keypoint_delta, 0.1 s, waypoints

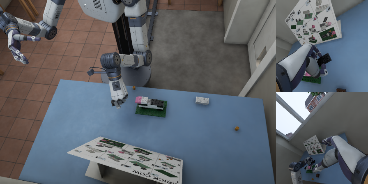R -548 661 643, 93 19 -30, -31 3 -95, 96, tips 15 -12 123, 21 106 124, 4 106 125, -13 107 122, -28 104 102. L -180 905 477, 1 100 -4, -21 4 98, 16, tips 17 -25 107, 18 -66 108, 6 -45 63, -10 -43 56, -22 -41 51. Base. Camera 1002, -8 86 51, 100 9 0

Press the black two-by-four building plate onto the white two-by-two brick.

R500500500 L522499503506499484487500513t500491496i502511495m500501501r500500500l501500501 B500500500
